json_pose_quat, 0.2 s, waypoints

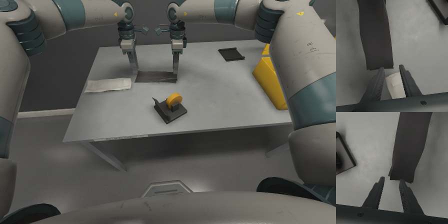R 728 -107 939, -4 0 -100, 100 -8 -4, 39. L 745 109 940, -4 0 -100, -100 7 4, 39. Base. Head -6 54. Camera 130 -7 1385, 57 -6 -82, -10 -100 0
{"right": {"position": [0.728, -0.107, 0.939], "rotation": [0.014, -0.733, -0.680, 0.014], "gripper": 0.039}, "left": {"position": [0.745, 0.109, 0.940], "rotation": [0.015, 0.680, -0.733, -0.012], "gripper": 0.039}, "base": [0.000, 0.000, 0.000], "head": [-0.099, 0.949]}

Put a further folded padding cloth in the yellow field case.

{"right": {"position": [0.728, -0.107, 0.884], "rotation": [0.024, -0.734, -0.678, 0.023]}, "left": {"position": [0.746, 0.109, 0.884], "rotation": [0.022, 0.679, -0.734, -0.021]}}
